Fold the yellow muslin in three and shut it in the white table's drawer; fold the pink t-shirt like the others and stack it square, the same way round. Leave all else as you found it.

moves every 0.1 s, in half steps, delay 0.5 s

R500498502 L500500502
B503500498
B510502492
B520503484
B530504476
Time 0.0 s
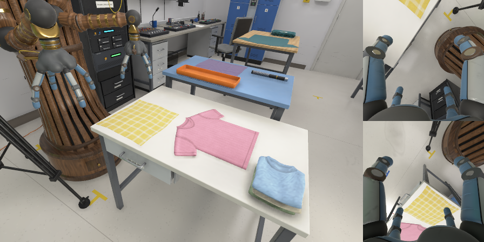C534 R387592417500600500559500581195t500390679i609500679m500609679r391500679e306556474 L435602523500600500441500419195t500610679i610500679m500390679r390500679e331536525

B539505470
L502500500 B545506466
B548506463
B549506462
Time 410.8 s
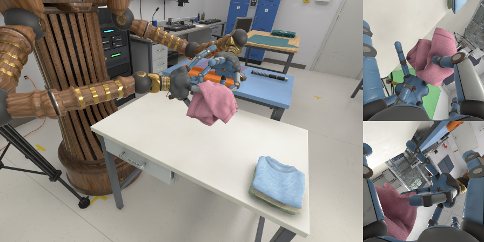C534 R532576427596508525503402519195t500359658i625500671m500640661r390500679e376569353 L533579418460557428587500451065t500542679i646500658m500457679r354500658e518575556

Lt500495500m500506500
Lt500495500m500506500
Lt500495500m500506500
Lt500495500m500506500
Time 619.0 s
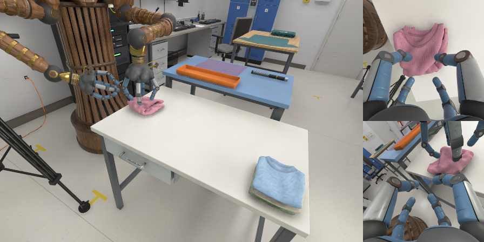C534 R411615486586537535477589462039t500470678i545500679m500529678r452500679e276516456 L451615464500600500600500506084t500552679i553500679m500448679r448500679e477538565

hold
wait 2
L498502502
L498506502
L498512502
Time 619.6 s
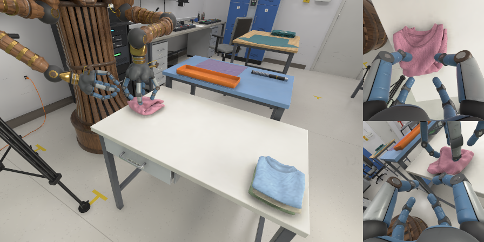C534 R411615486586537535477590462039t500470678i545500679m500529678r452500679e276516455 L452614464500600500600500506084t500552679i553500679m500448679r448500679e477537565

L498516502
L498518502
L501520504
L501520504
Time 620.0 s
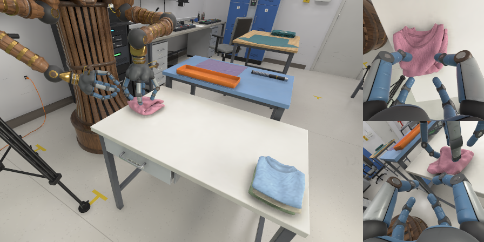C534 R411615486586537535477590462039t500470678i545500679m500529678r452500679e276516455 L452615465500600500600500506084t500552679i553500679m500448679r448500679e477537565

L499520504
L499520504
L499520504
L498520502
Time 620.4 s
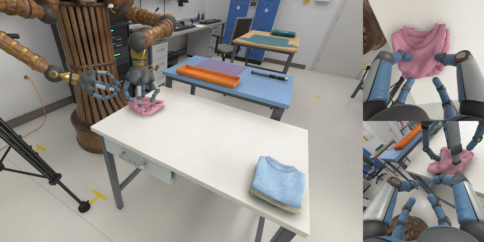C534 R411615486586537535477590462039t500470678i545500679m500529678r452500679e276516455 L452619465500600500600500506084t500552679i553500679m500448679r448500679e477540565

L500518502
L500514502e498504498
L498508502
L498506502
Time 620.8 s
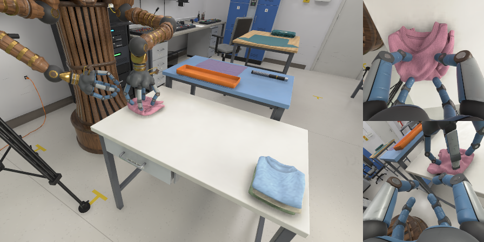C534 R411615486586537535477590462039t500470678i545500679m500529678r452500679e276516455 L452624466500600500600500506084t500552679i553500679m500448679r448500679e477543566

hold
hold
L501506504500498500500
L503506506500496500500
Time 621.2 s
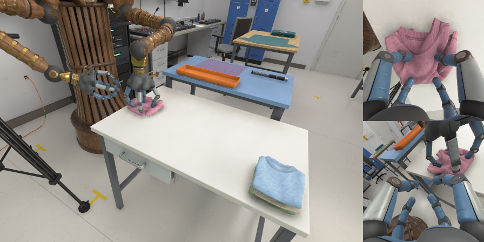C534 R411615486586537535477589462039t500470678i545500679m500529678r452500679e276516455 L452627466500600500600500506083t500552679i553500679m500449678r448500679e477544566

L507506507500490500500
L511506507500486500500
L515506508500482500500
L518506512500478500500
L518506514500478500500
L518506512500476500500
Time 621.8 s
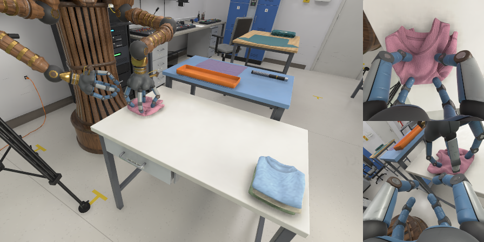C534 R411615486586537535477590462039t500470678i545500679m500529678r452500679e276516455 L452627466500600500600500508083t500551679i552500679m500449678r448500679e478544566

L518506512500476500500
L518504514502476500500e505500505
L518504516502476500500e505498505
L518506514500476500500e508506511
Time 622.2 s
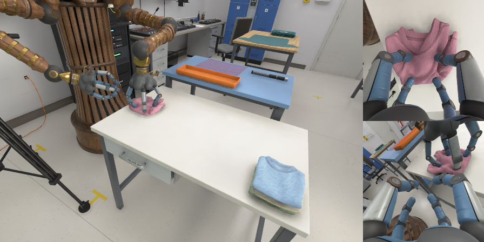C534 R411615486586537535477590462039t500470678i545500679m500529678r452500679e276516455 L455627467500600500598500521083t500551679i552500679m500448678r448499679e479545568

L516506514500474500500e508508511
L516504516500474500500e507506507
L518506516500476500500
L516506514500476500500
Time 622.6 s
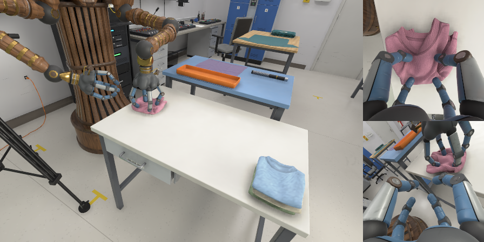C534 R411615486586537535477589462039t500470678i545500679m500529678r452500679e276516455 L458627469500600500593500538083t500551679i552500679m500448678r448499679e481544571

L516504514502476500500
L516506516502476500500
L516506516500476500500
L514504514500478500500
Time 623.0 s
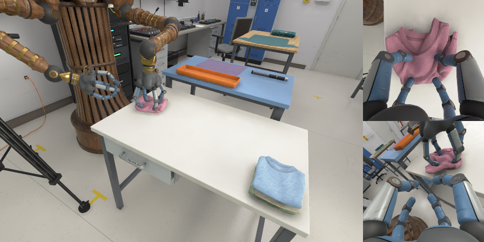C534 R411615486586537535477590462039t500470678i545500679m500529678r452500679e276516455 L462627472500600500584500555083t500551679i552499679m500448678r448499679e483544574

L512504513500482500500e505500507
L510506513500484500500
L507506509502488498500
L505504507502492500500
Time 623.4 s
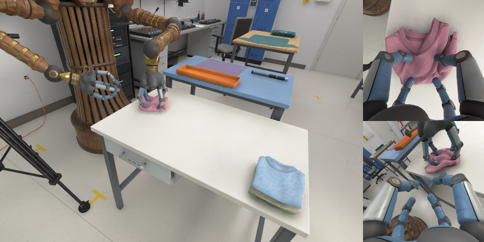C534 R411615486586537535477590462039t500470678i545500679m500529678r452500679e276516455 L465627474500600500573500569083t500551679i552499679m500448678r448499679e485545576

L503506506500496500500
hold
hold
hold
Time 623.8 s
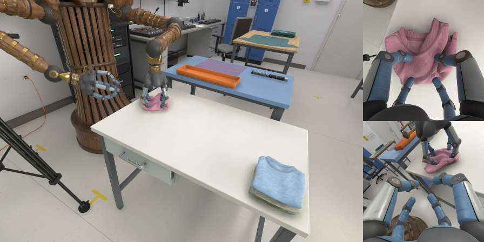C534 R411615486586537535477590462039t500470678i545500679m500529678r452500679e276516455 L468627477500600500562501578083t500551679i552499679m500448678r448499679e487544579

L501504504
L501504506500496500500
L503506508500492500500
L506506511500490500500
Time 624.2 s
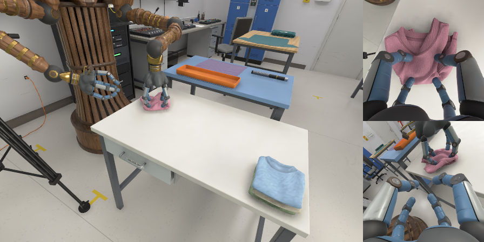C534 R411615486586537535477590462039t500470678i545500679m500529678r452500679e276516455 L468627477500600500559500581083t500551679i552500679m500448678r448499679e488545580

L506504513502486500500
L506504515502484500500
L508504517500482500500
L509504519500482500500
L509504519500482500500
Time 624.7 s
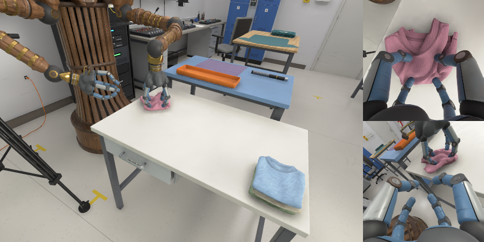C534 R411615486586537535477590462039t500470678i545500679m500529678r452500679e276516455 L469627478500600500556501583083t500551679i552499679m500448678r448499679e488545580

L509504519500480500500e505502507
L508504517502480500500e506496511
L506504517502480500500
L506504517500480500500
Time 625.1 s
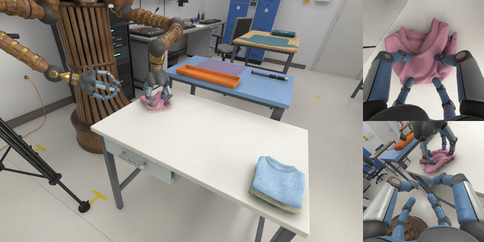C534 R411615486586537535477590462039t500470678i545500679m500529678r452500679e276516455 L471627481500600500546500589083t500551679i552499679m500448678r448499679e489545583

L506504517500480500500
L507504519500480500500
L507504519502480500500
L506504517502480500500
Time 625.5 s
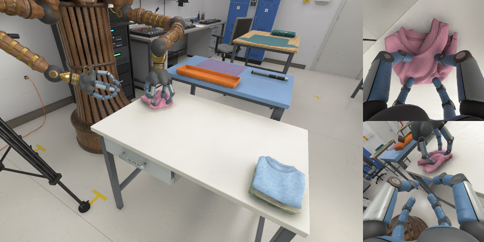C534 R411615486586537535477589462039t500470678i545500679m500529678r452500679e276516455 L472627484500600500532500595083t500551679i552499679m500448678r448499679e491544586

L505504520500480500500
L503504522500480500500
L499504522500480500500
L495504523502480500500e506498513
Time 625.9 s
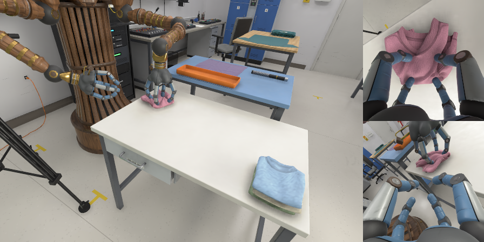C534 R411615486586537535477590462039t500470678i545500679m500529678r452500679e276516456 L474627488500600500517500598083t500551679i552499679m500448678r448499679e493545589

L493504523502480500500
L491504523500480500500
R498498502 L487504524500482500500
L481504523502486500500
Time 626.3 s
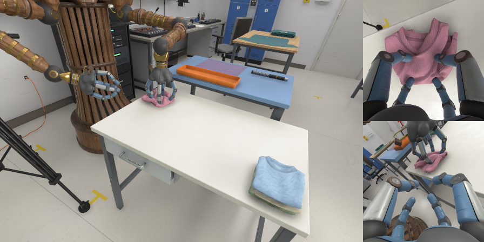C534 R411615486586537535477590462039t500470678i545500679m500529678r452500679e276516456 L475627491500600500502500600083t500551679i552499679m500448678r448499679e495545593

L473504526502490500500
L467504527500492500500
L461504527500492502500
L463504525502494502500e501502504
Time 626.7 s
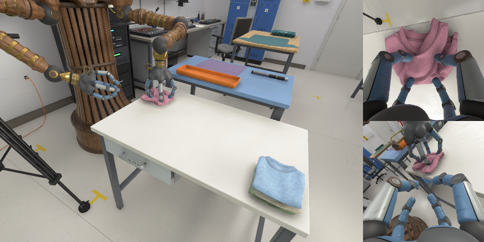C534 R411615486586537535477590462039t500470678i545500679m500529678r452500679e276516456 L473627496500600499487501599083t500551679i552499679m500448678r448499679e496545597

L467504523502496500500e500498502
L474504518
L485504510
L493504505
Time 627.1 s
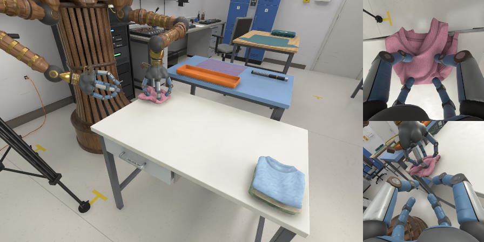C534 R411615486586537535477590462039t500470678i545500679m500529678r452500679e276516456 L467627501500600499480501598083t500551679i552500679m500448678r448499679e498545600

hold
L496504503
hold
L496504503500498500500
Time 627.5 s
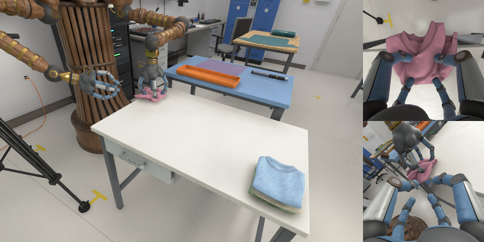C534 R411615486586537535477590462039t500470678i545500679m500529678r452500679e276516456 L461627505501600500477500597083t500551679i551500679m500448678r448499679e498545601

R500500502500498500500 L498498502
R501500504 L498492500
R501500506500498500500 L498484500
R501500508500496500500 L500472502
R503502510500494498500 L500466502500498500500
R503502510502494498500 L500464502e499482496
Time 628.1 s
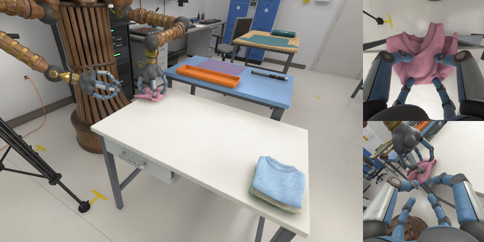C534 R411615486586537536477590462039t500470678i545500679m500529678r452500679e276516456 L461627505500600500476500597083t500551679i551500679m499448678r448499679e498545602

R503502510502494500500 L500462502e499480496
R503502510500494498500 L500462502500498500500e499478496
R503504510500494498500 L498464502500494500500
R503502510500494500500 L497462505500492500500
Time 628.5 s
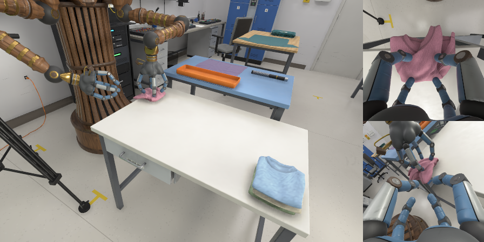C534 R411615487585537538478590462039t500470678i545500679m500529678r452500679e278515455 L461623505500600500476500597084t500552679i552500679m500448678r448500679e498544602

R503502510500494500500 L497464506500492502500
R503502510500494498500 L497466508500492502500
R503502510 L495468509500492500500
R501502510500496500500 L495470509500494500500
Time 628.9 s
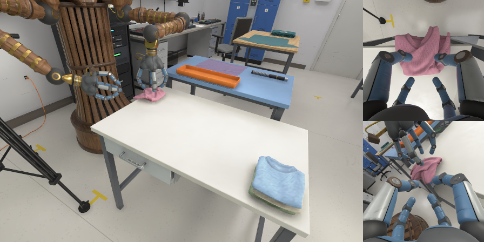C534 R412616489584535542481590461039t500470678i545500679m500529678r452500679e282515455 L461615505501600500474500597084t500552679i552500679m500448678r448500679e499539602

R501500508500496500500 L497478508500496500500
L497486506500496500500e500490500
R500500502
L498496502
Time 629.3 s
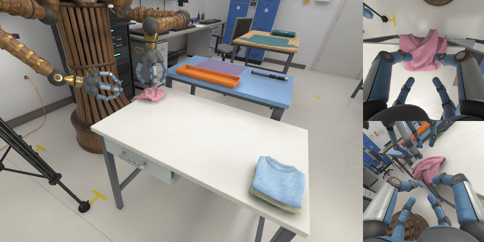C534 R413617491582535546484591461039t500470678i545500679m500529678r452500679e286514454 L460607506500600500468500595084t500552679i552500679m500448678r448500679e499535603

hold
hold
hold
R502498502 L502500502
